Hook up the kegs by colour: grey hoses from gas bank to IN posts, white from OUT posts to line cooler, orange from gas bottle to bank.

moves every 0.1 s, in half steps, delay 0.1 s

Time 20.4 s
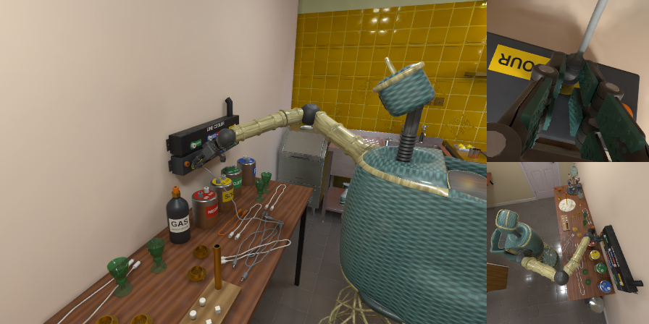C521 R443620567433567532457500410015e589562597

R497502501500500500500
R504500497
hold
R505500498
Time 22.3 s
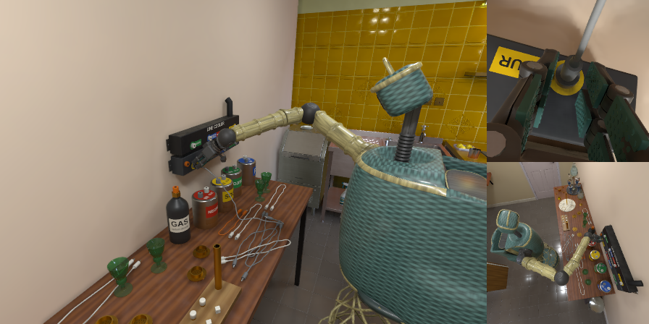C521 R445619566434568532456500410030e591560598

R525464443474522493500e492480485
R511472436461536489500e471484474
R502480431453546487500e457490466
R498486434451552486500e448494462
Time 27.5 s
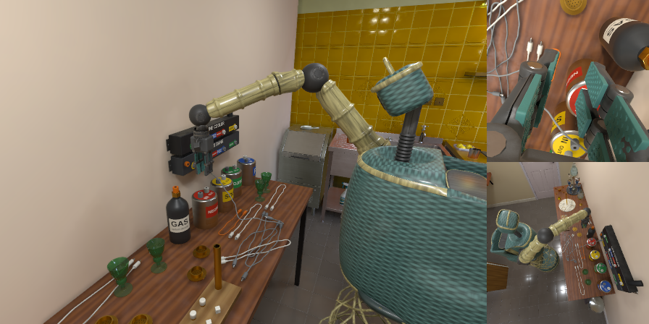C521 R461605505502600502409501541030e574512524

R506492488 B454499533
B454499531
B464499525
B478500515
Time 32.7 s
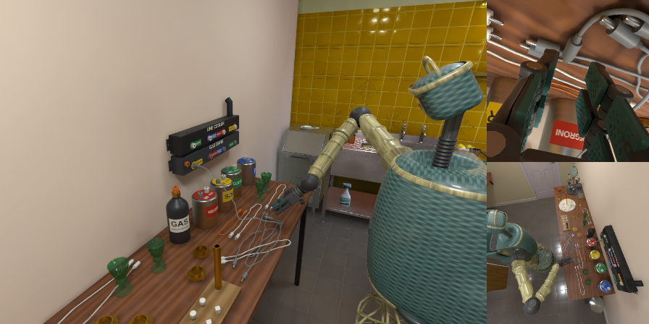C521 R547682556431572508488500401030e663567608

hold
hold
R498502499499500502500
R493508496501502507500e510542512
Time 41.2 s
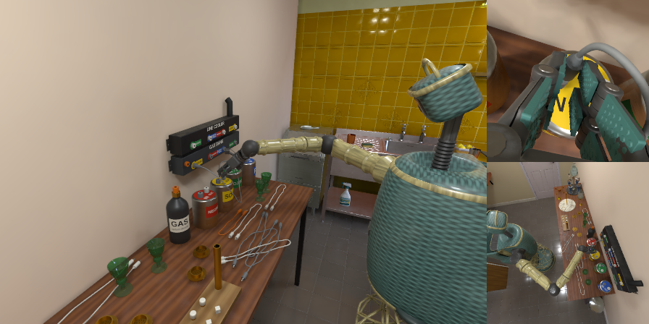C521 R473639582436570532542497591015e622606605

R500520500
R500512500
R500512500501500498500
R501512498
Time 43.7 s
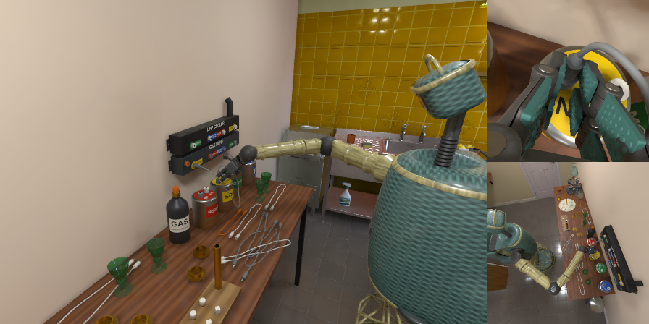C521 R471647582436570531542497591015e621608605

hold
R498528504497500492500e496512498
R499516502498500495500
R500504500501500498500
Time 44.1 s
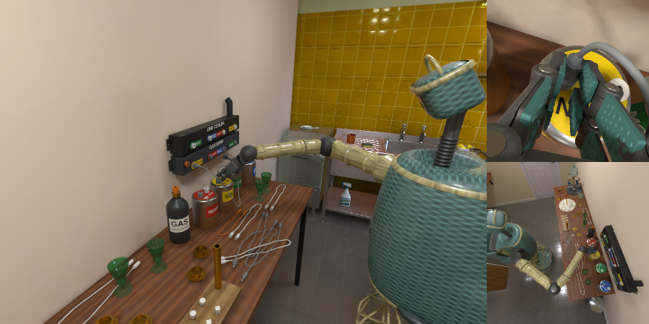C521 R471647582436570531541498591015e621609605

R500492500502500501500
R500490500
hold
R501490498501500503500
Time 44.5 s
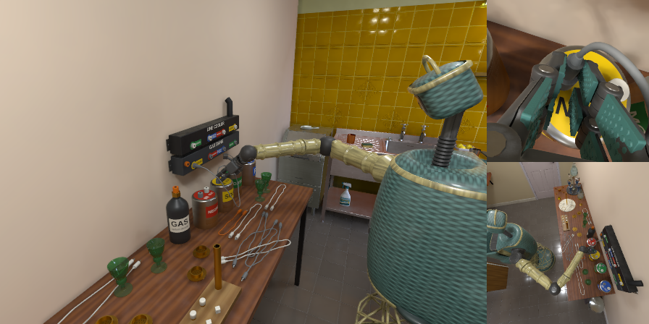C521 R471647582436571531541497591015e622608605

hold
R501490498501500503514
hold
hold
hold
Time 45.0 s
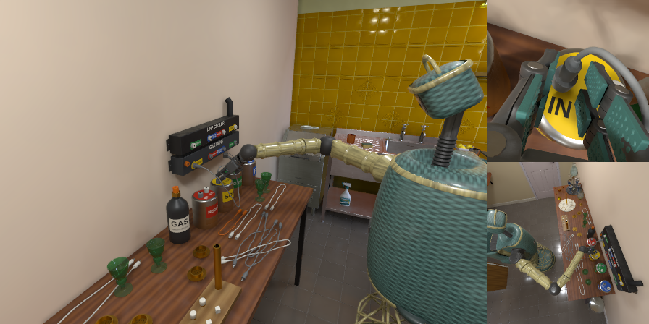C521 R471645582436570531541498591030e622607605

hold
hold
hold
hold
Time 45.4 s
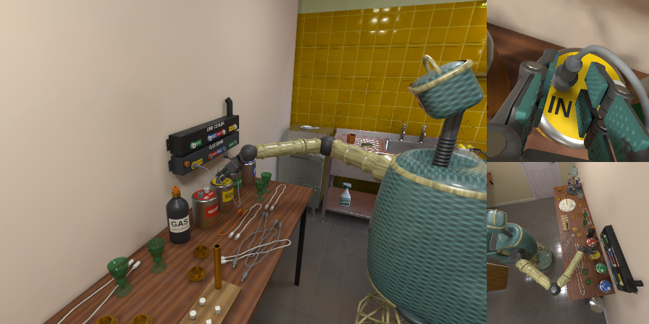C521 R472645582435570531541498591030e622607605

hold
R514484491
R532468481e522492509
R553462458490504502500e534496513
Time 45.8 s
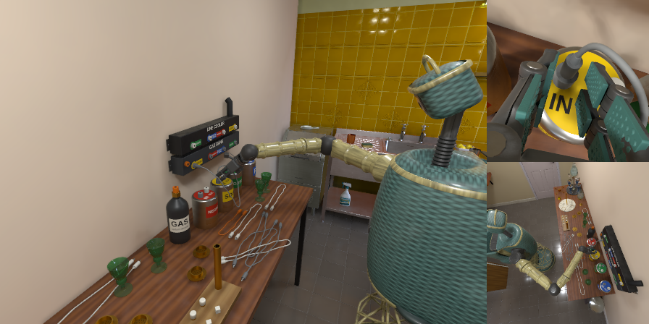C521 R473643581435570531541498591030e623607605

R567474436477506501500e540498514
R566496420461510498500e537506512
R559516407448514496500e527516509
R546530398438520493500e512528502
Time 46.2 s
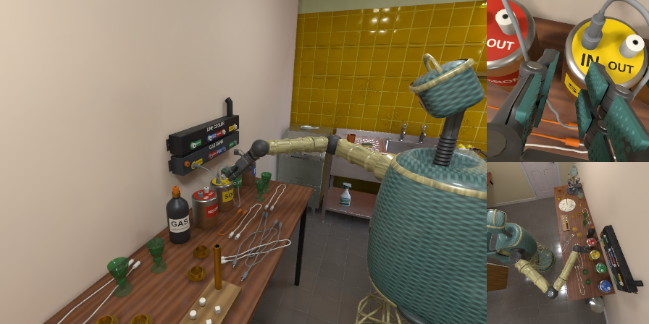C521 R487640567437575519547517587030e631607608

R534534387431522489500e495532497
R522536379430524484500e481536493
R511542375432526478500e464544486
R501536377434526475500e454542481
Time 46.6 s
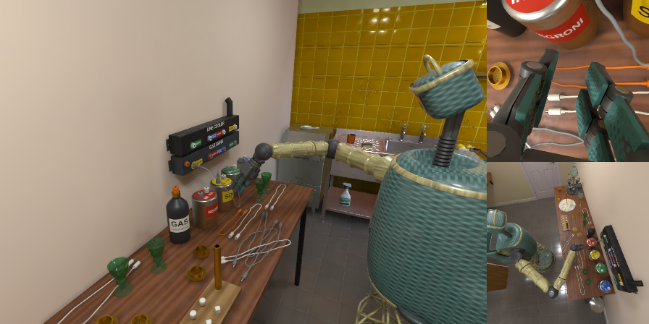C521 R495647543445583490563548561030e631613608

R498540377436526471500e452544480
R499542380439526466500e449548476
R500544378439526462500e444556469
R497546379442524459500e446560465
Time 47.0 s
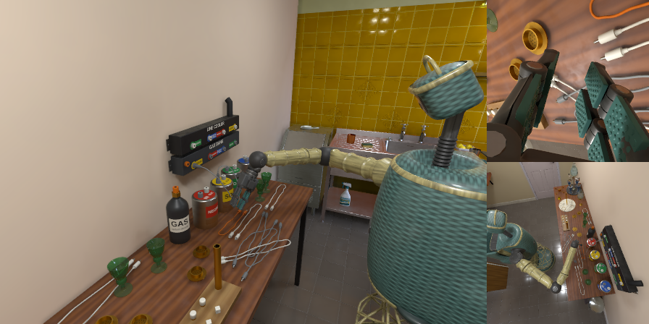C521 R495655517461583461584550522030e621623604

R500550383446524456500e449558464
R502552386450522454500e450562461
R503556394457518453500e452566457
R500562408467514460500e460562459
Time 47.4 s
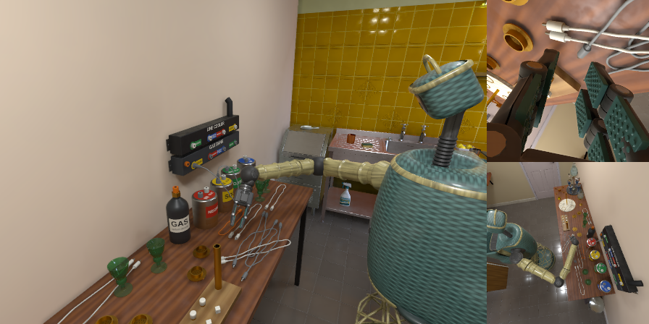C521 R496666493479574436597521492030e610635596

R499566428476510472500e473556466
R501560458486506484500e487544477
R501548485495502493500e497530487
R501528498e504512497
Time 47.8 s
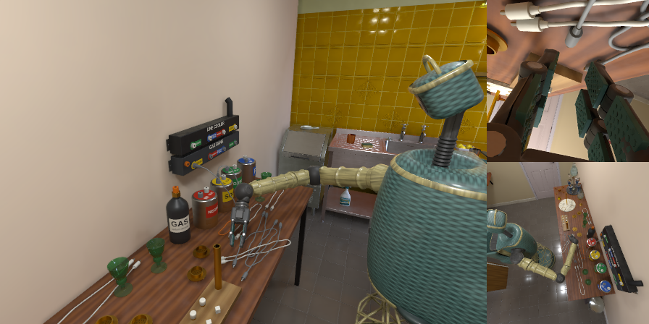C521 R496679480488567427599501484030e603647589

hold
hold
hold
R496510482505502498500
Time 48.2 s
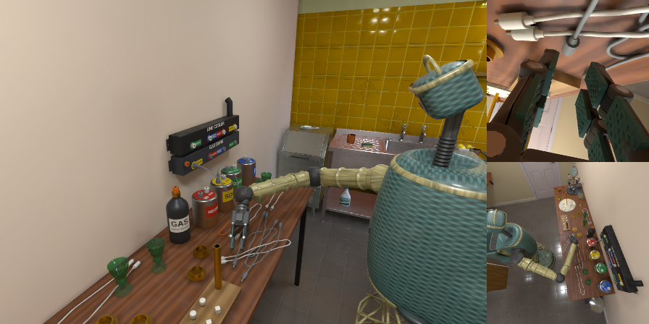C521 R496682480488567427599500484030e603648588

R492522464512504499500
R490530459512504499500e469494482
R491534466510504498500e474504480
R495534484e487510486
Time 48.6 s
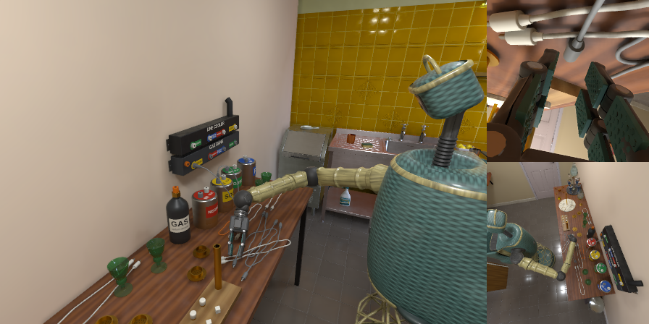C521 R494687473487572432598500482030e599647585

R499528493503502499500e497510494
R501516498
hold
R500504500
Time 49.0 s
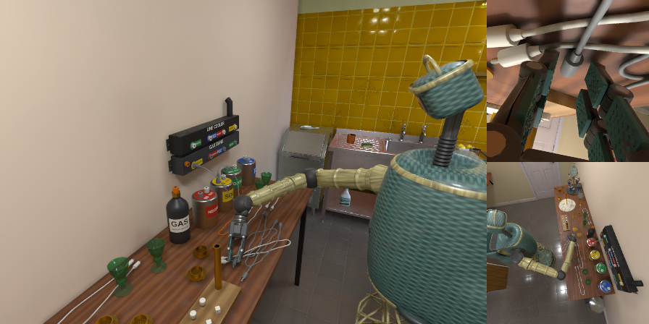C521 R494691472487573433598500481030e597648583

R500504500500500500470
hold
hold
hold
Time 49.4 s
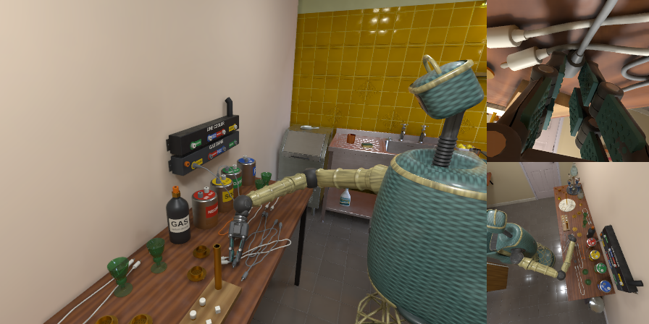C521 R494691472486573433598501481015e597648584

hold
hold
R503478499
R504448502e496476507
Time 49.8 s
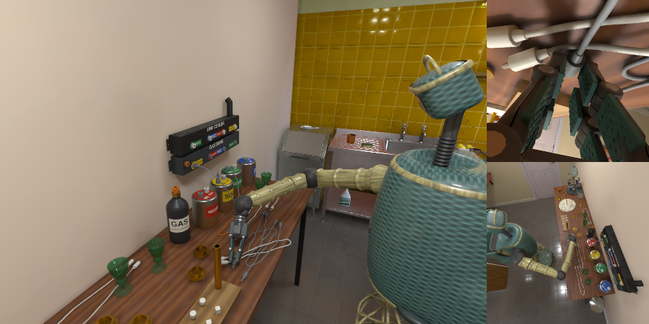C521 R494691472487573433598501481015e597648584

R508416511e502464514
R517398524e510452523
R529390540e528444537
R540396554e540448541
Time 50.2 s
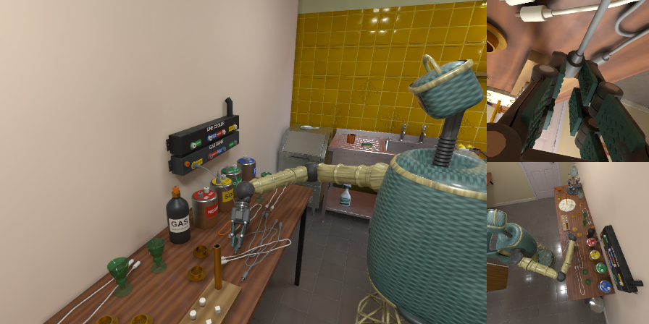C521 R497672475486573433598501481015e598641587

R547398562e553450545
R551402567e558454544
R552402570e558456539
R548404568e558456537
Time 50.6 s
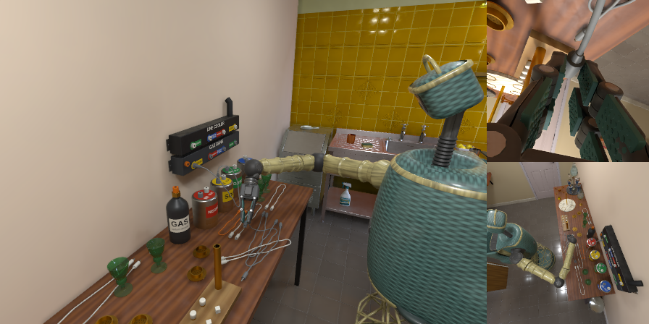C521 R507651489486573433598501480015e609630597

R543400565e551454531
R538396562e543454525
R532390559501500498500e534452517
R526388554502504496500e528450515
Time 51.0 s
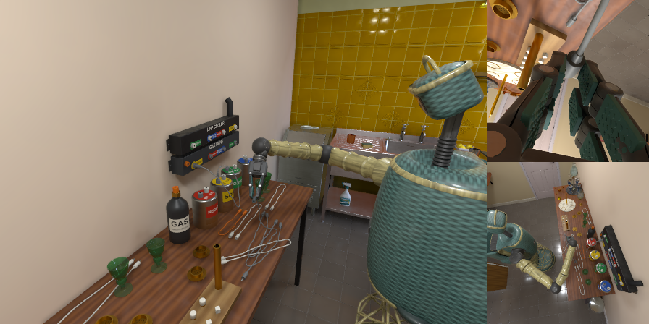C521 R516629504486573433598501480015e620620604

R520384549504508497500e521438511
R516382547505512496500e518436509
R512380542505516494500e512434504
R509380539507518495500e504434500
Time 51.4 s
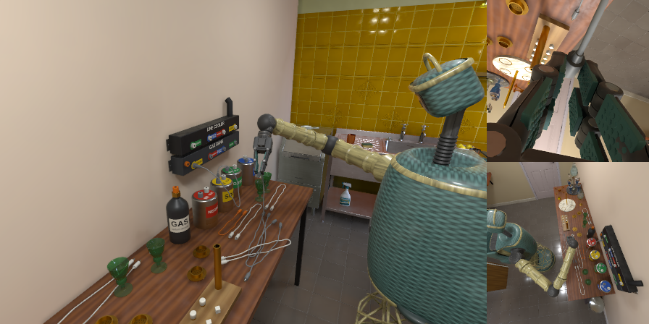C521 R520604515483575436596499473015e626607607

R508376540507522495500e504430497
R508374540507526495500e511420497
R509382539509526496500e508426493
R508380538509526496500e506424489
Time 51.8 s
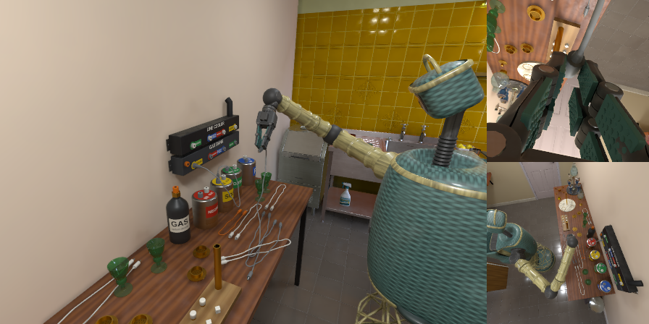C521 R522577524476579444590497457015e628592607

R507378539507528495500e505422487
R509378539506528497500e504424484
R509378539508528497500e503426481
R509378539508530497500e499426477
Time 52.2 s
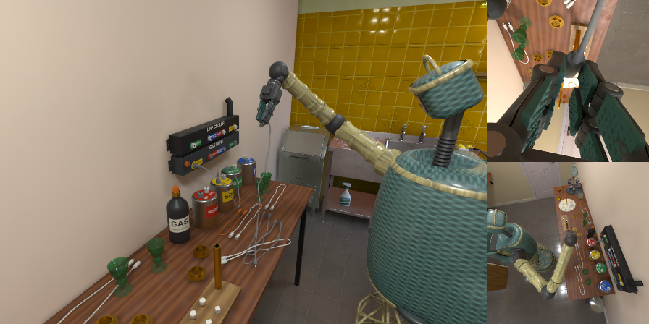C521 R524551533468583454579497439015e629576604

R508380538505530498500e499426475
R507380539504528500500e500426473
R510384546506528501500e501428471
R511394553506528501500
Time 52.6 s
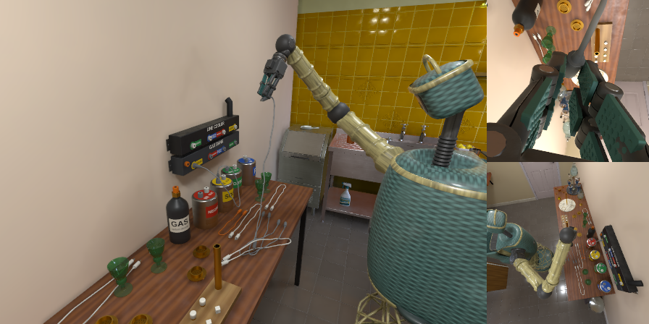C521 R526525542460585465564498424015e629560599

R510420555504524500500e526434475
R509448552504518500500e540442483
R507474535502512501500e531466491
hold
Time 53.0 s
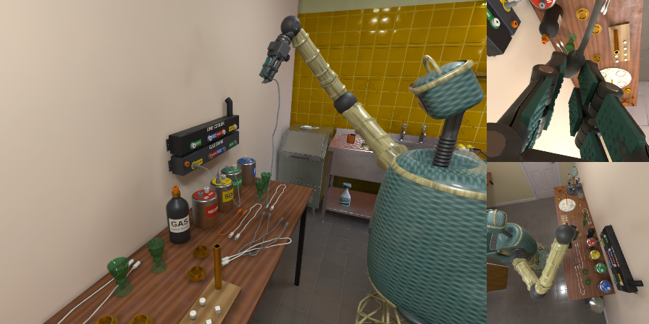C521 R528509553456586474551501414015e634546593

R496502500
hold
hold
hold
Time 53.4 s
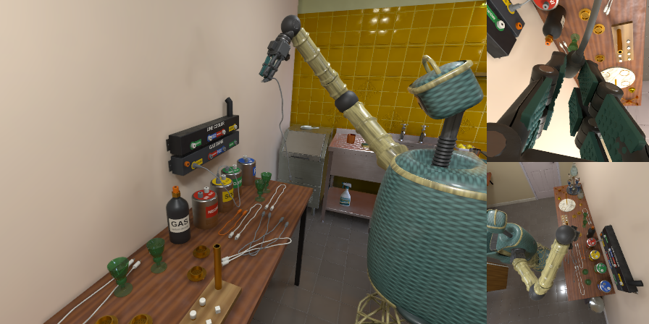C521 R527509554455586474550500414015e636544593

R502498496
hold
hold
R505498512502502501500
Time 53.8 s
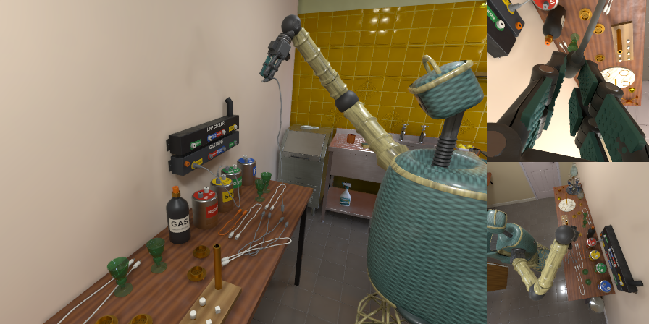C521 R528509554455586474550501414015e636544593

R507500531502506501500
R511512553502514501500
R510534568502520501500e535526525
R500566570501524503500e539546534
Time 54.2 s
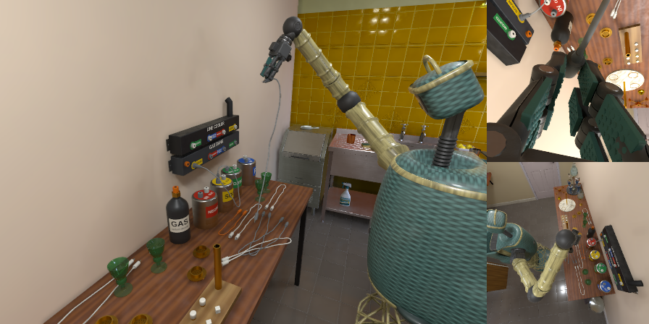C521 R529511562453585479544502410015e639545595

R484594561503526504500e538554535
R466610534503528504500e527552530
R451610504503528504500e514542521
R439610479502528505500e500534513
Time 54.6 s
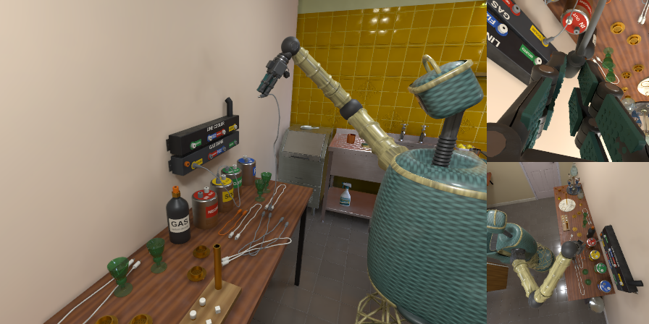C521 R524532573447584490525504403015e646556602

R436602467502528505500e488530510
R433602463501528507500e479524505
R432602465500528509500e472520501
R432602474500528509500e468524501
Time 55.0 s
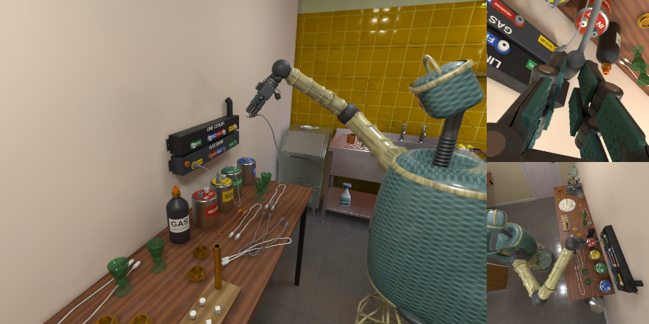C521 R510555567442582502504505400015e644562604

R431602485500528509500e463526501
R431602503499526511500e466528500
R432600523499526511500e470532502
R438594549501526512500e475538505
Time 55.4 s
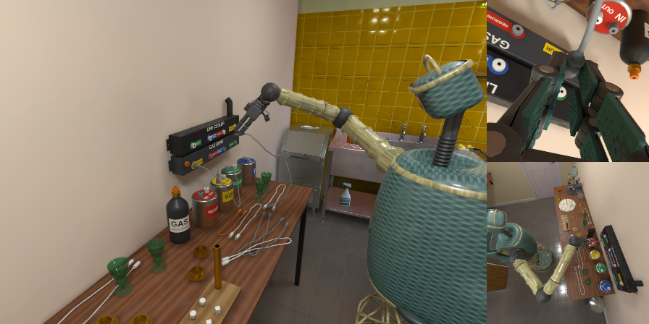C521 R496577565439578514483504402015e637567604

R444584570501522512500e483540507
R445578584499520511500e486540506
R443568588499520511500e478538502
R437556582500516509500
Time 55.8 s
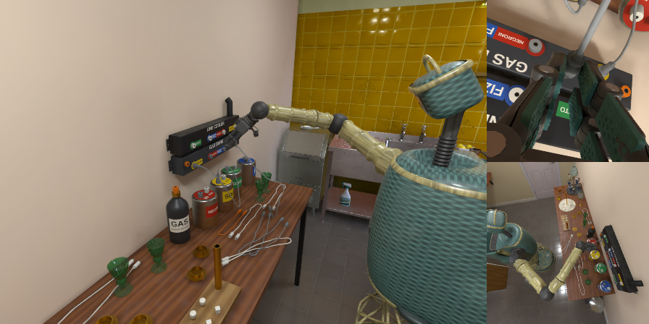C521 R483596581436573524467501406015e632576605

R432542571502510505500
R438520551e457512487
R450504531501502503500
R475496514
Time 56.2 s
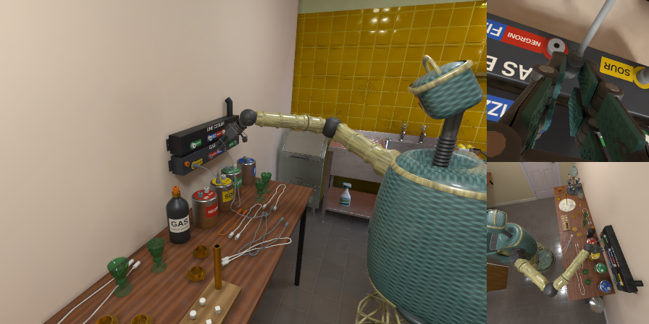C521 R469604594436571527461500408015e624580603

hold
R500494500
hold
hold
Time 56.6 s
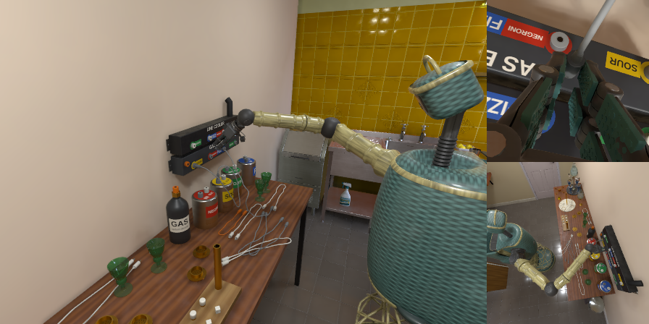C521 R467603595435571528461500408015e622581602

hold
R500498500
R498498499
R498498499
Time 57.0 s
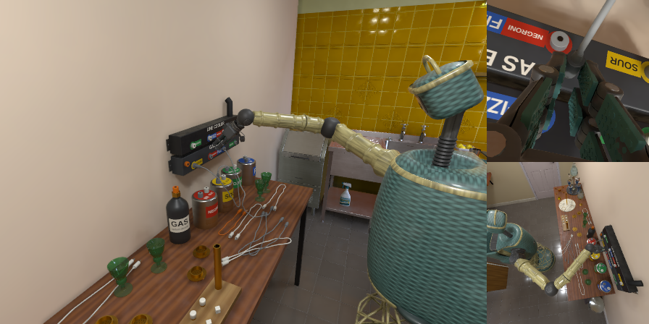C521 R467603595435571528461500408015e621581602

hold
hold
hold
hold
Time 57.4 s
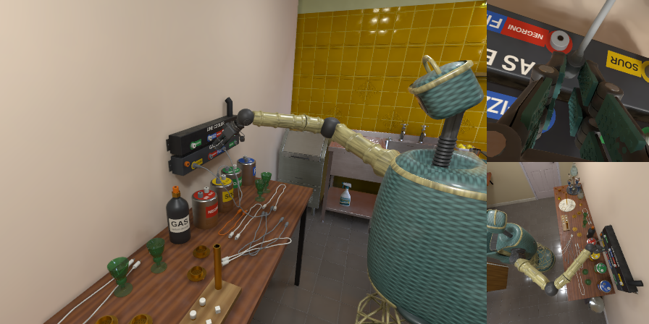C521 R467603595435571528461500408015e621581602

hold
hold
hold
hold
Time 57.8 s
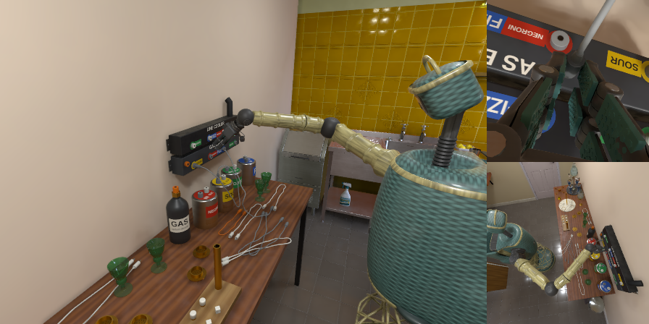C521 R467603595435571528461500408015e621581602

hold
hold
hold
R500520504
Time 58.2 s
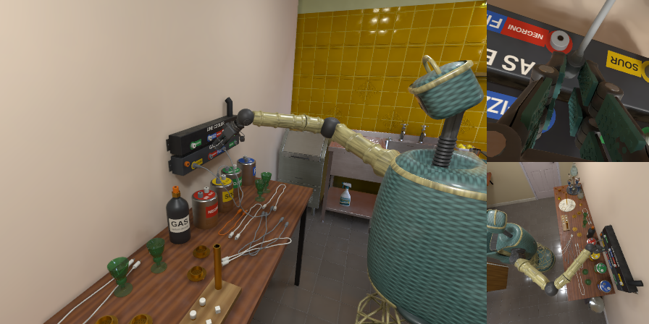C521 R467603595435571528461500408015e621581602

R499542511500502500500
R498558517e501530507
R498558517500502500500
R494548517502502501500
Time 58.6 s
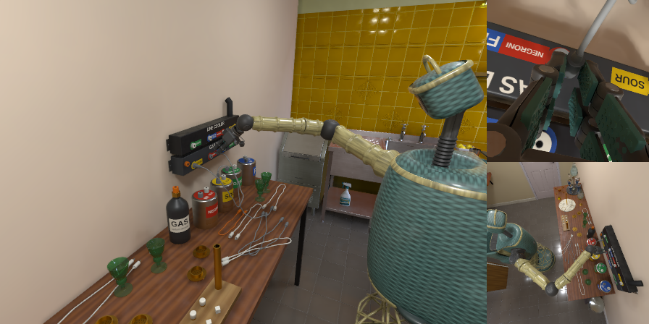C521 R467613598436571528460500408015e622584603

R489532512
R485516508
R484504505
R486498506
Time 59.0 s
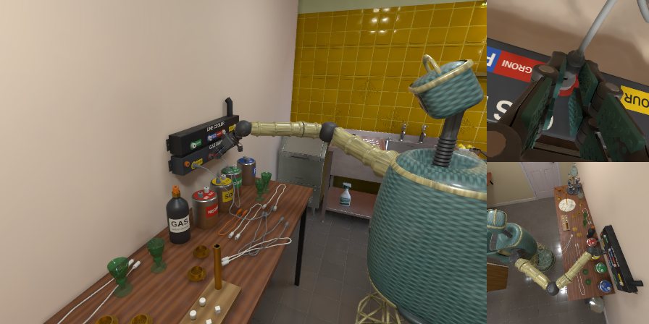C521 R464619601435570529459500409015e620587603

R488498505
R488500505501502503500
R486500506
R486500506
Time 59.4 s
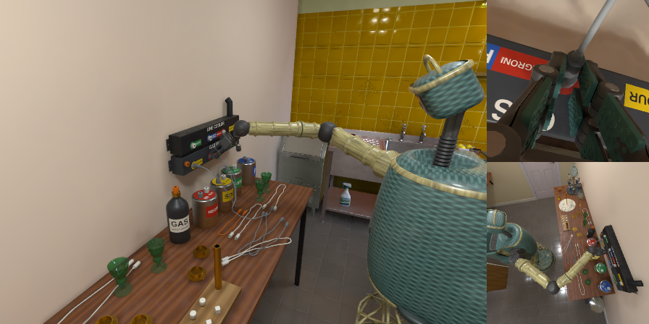C521 R462619602435570530459500409015e618587602

Re494510499
hold
hold
hold
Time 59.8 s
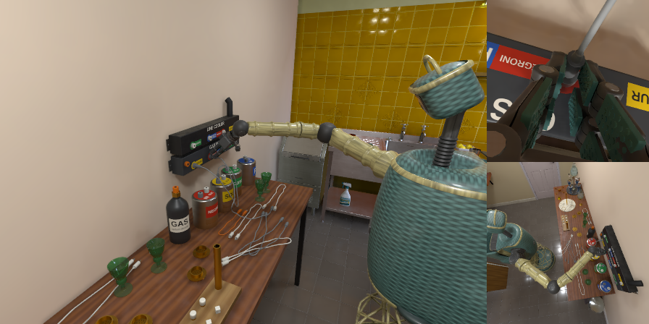C521 R461619602436571530458500409015e617588601

hold
hold
hold
hold
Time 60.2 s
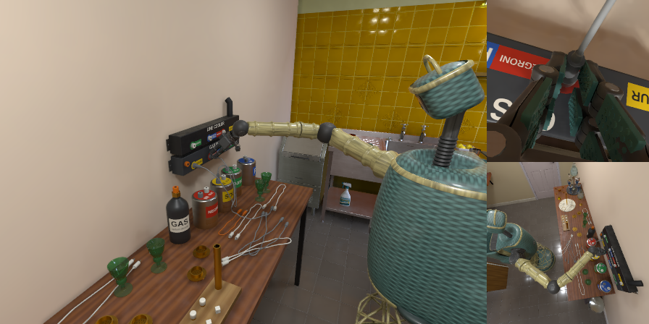C521 R461619602436571530458500409015e617588601

hold
R486500506502498505500
R479502510503498506500
R473502513505500507500
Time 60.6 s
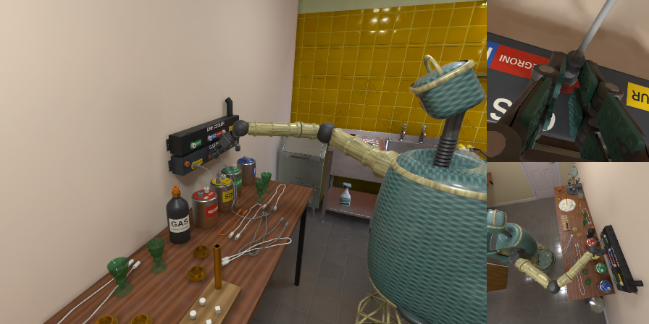C521 R461619602435570529459500409015e617588602

R468504515
R473506513503500508500
hold
hold
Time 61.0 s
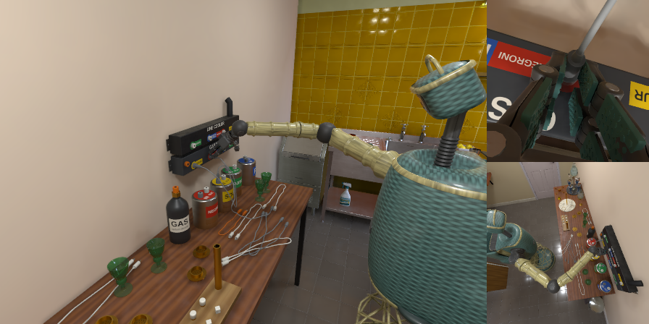C521 R460619603435570529459500409015e615588601

hold
R483502507503500506500
R491500504503500504500
R497498501502500501500
R502498496500500500500
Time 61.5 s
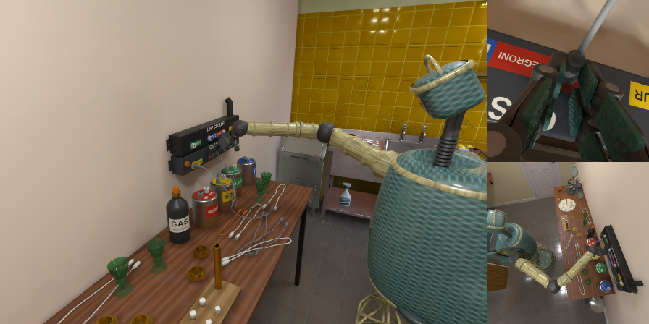C521 R460619603435570529459501409015e616587601

R502496496
hold
hold
R502496496500500500514
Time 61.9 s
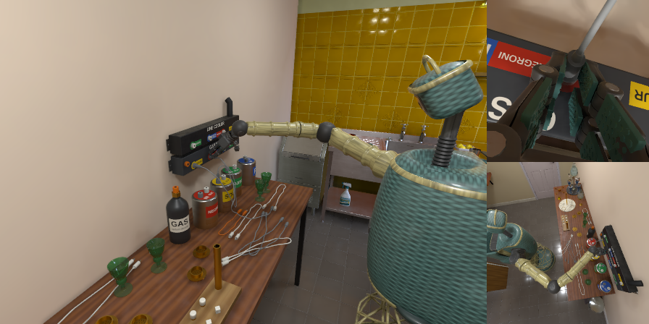C521 R460619603435570530459501409015e616587601

hold
R504498497
hold
hold
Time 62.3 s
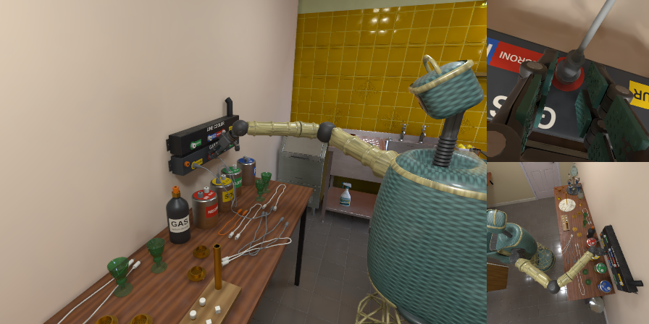C521 R460618603435570530459501409029e617587601

hold
hold
R516482490
R536466483498502499500e528490510
R567466476497508496500e545490517
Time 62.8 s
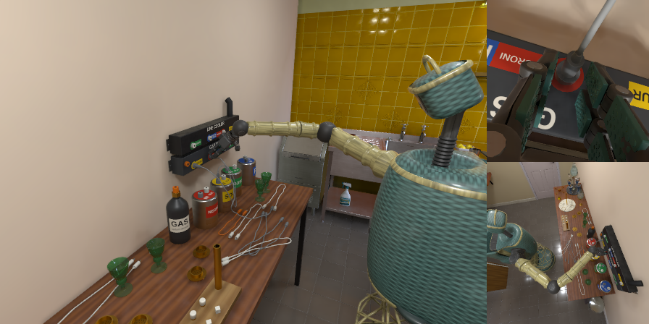C521 R461618602435570530459501409029e618586602

R592482471496514495500e563488521
R610502471492526494500e568488522
R618518471491538491500e561492518
R620532472489546490500e547496513
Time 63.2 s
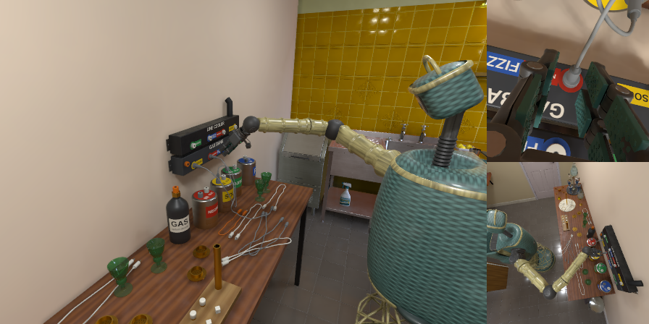C521 R480613597441573534449499414029e630584606

R617536475491550491500e542498510
R618538476492550489500e534502509
R618540476494552490500e534502509
R614546476497552492500e526506507
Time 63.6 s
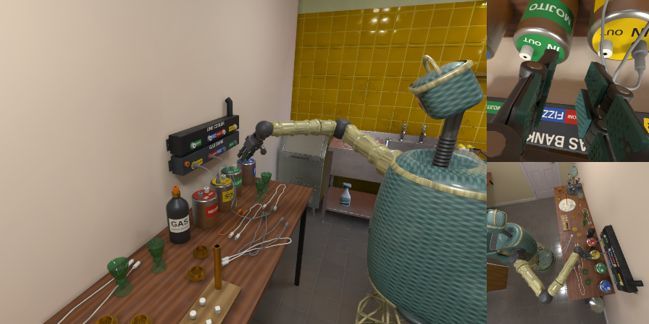C521 R506621592460578547422498437029e641584609

R609554473499552493500e520510506
R601568471501552494500e509516505
R588582469505552496500e491506500
R565598466506552497500e465474489
